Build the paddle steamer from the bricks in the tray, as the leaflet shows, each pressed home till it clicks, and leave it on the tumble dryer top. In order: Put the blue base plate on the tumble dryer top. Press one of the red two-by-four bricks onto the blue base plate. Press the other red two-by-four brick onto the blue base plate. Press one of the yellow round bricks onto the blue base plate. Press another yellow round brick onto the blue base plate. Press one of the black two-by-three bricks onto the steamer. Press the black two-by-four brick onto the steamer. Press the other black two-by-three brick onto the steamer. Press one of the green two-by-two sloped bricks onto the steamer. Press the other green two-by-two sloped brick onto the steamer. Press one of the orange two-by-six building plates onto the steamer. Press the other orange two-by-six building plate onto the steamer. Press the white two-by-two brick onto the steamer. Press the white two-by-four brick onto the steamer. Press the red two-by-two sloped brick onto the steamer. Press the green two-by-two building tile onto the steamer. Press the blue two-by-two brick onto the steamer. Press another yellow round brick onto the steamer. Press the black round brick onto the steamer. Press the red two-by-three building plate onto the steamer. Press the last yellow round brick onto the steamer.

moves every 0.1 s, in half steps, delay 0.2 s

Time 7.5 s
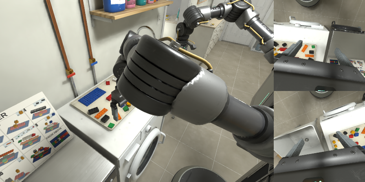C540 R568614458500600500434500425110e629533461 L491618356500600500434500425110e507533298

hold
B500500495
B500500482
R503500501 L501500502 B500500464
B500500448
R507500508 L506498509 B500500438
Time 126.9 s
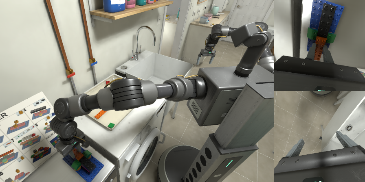C540 R653652533499600500401499486110e700571495 L432672336499600501444500417024e492580339

L500518500
L500502500499500496510
L502500499499500498508
L503500501
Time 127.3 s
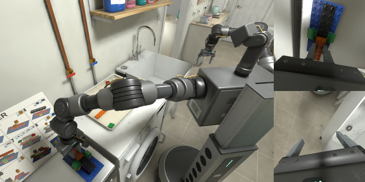C540 R652652533500600500401500486110e700571495 L432672336499600500444500417024e492580339

L503496501500500500500
L502490499
L500468500
L500446506500504500500
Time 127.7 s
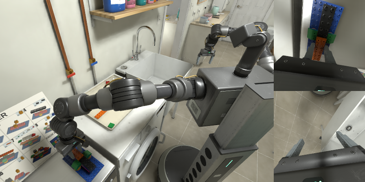C540 R652652533500600500401500486110e699571495 L432672336500600500444500417032e493579339

L508456546500528500500
L517482590500556500500
L520504615500572500500
L521514621500576500500
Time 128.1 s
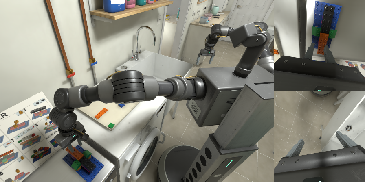C540 R652652533500600500401500486110e700571495 L432664339499600500437500422032e494573341

L519518622500576500500
L521518621500576500500
L521518621500576500500
L521518621502574499500
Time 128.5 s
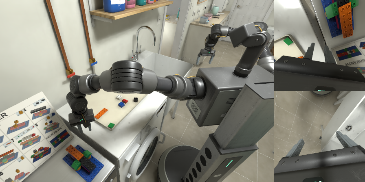C540 R652652533500600500401500486110e700571495 L437666367499600500404499472032e493568347

L521516617501572497500
L519516607500566500500
L516516593500556500500
L513514575502546499500
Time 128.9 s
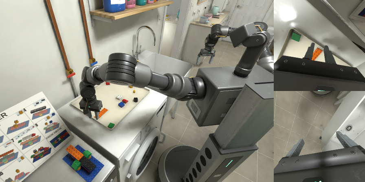C540 R652652533500600500401500486110e700571495 L442670392500600500403500525032e487568358

L509516550502532499500
L505520528500518500500
L502516510500508500500
L501508502
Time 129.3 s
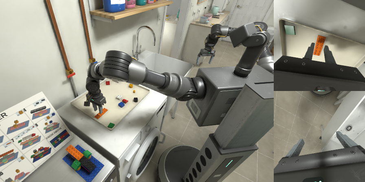C540 R652652533500600500401500486110e700571495 L444673405500600500414500551032e483570367

hold
hold
hold
hold
L500518500
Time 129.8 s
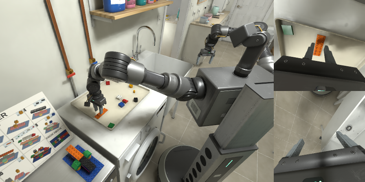C540 R652652533500600500401500486110e700571495 L445675407500600500416500554032e482571369

L501534502
L499536503
L498526501
hold
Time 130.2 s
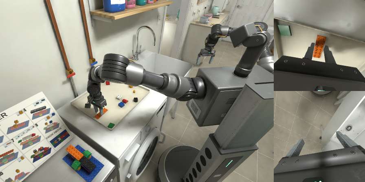C540 R652652533500600500401500486110e700571495 L445679407500600500416500554032e480573369

L502502499
hold
L500500500501500502467
hold
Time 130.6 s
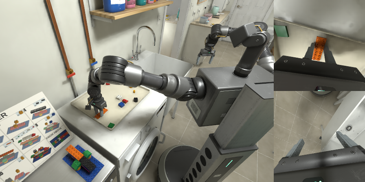C540 R652652533500600500401500486110e700571495 L445682407500600500416500554032e479575369

hold
hold
hold
hold
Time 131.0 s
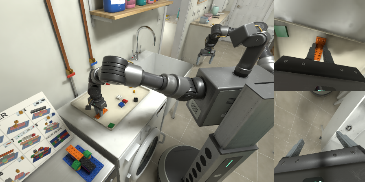C540 R652652533500600500401500486110e700571495 L444682407499600500416499554024e479575369

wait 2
L500464500
L501432491500504500500
L503430449500528500500
L504452403499554498500
L503470374499570498500
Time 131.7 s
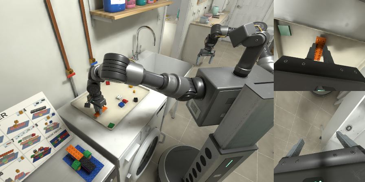C540 R651652533500600500401500486110e700571495 L444677407499600500416499555024e482571368

L501480364500576500500
L503484363500578500500
L504484365500578500500
L504486365498578501500
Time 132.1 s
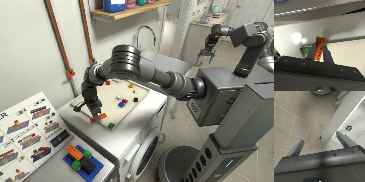C540 R652652533500600500401500486110e700571495 L445668383500600500450500587024e492561358

L504490365498578501500
L502494370500574500500
L501496374500572500500
L502498392500562500500
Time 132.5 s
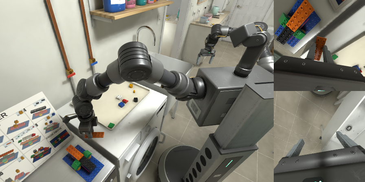C540 R652652533500600500401500486110e700571495 L445665355500600500504500600024e499557352

L503500410498550501500
L501510439498536501500
L501518465498522501500
L500514485500510500500
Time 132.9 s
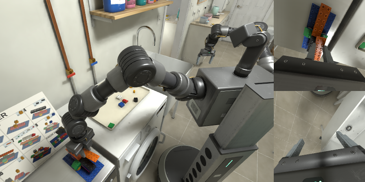C540 R652652533500600500401500486110e700571495 L445664331500600500547500588024e500558348

L500506496
hold
hold
hold
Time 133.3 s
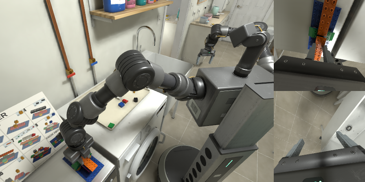C540 R652652533500600500401500486110e700571495 L445667326500600500556500583024e499561347

hold
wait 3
L500502500
L498506501
L498512501
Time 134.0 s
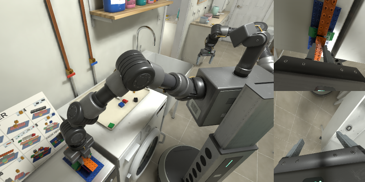C540 R652652533500600500401500486110e700571495 L445667326500600500556500583024e499561347

L500514500
L500512500
L500508500
hold
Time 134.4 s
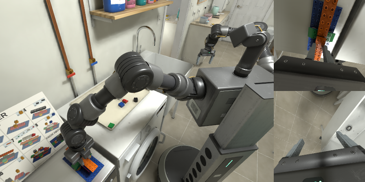C540 R652652533500600500401500486110e700571495 L445670326500600500556500583024e498562346

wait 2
L500500500
L500502500
L500506500
L500514500
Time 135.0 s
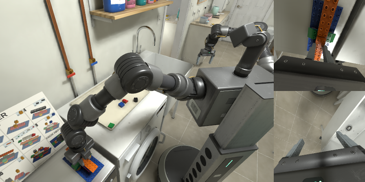C540 R652652533500600500401500486110e700571495 L445671327500600500556500583024e498563346

L500524500
L500532500500500500500
L500538500
L500534500
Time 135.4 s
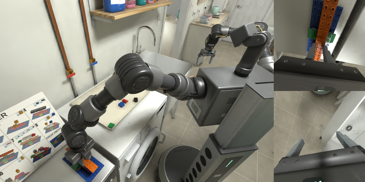C540 R652652533499600500401499486110e700571495 L445671327499600500556501583024e497563346

L500534500
hold
hold
L500518500
L500502500501500497510
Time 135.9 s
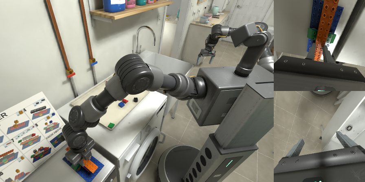C540 R653652533499600500401499486110e700571495 L445672327499600500556501583024e497564345

L500500500501500497508
hold
L503498501
L503490501
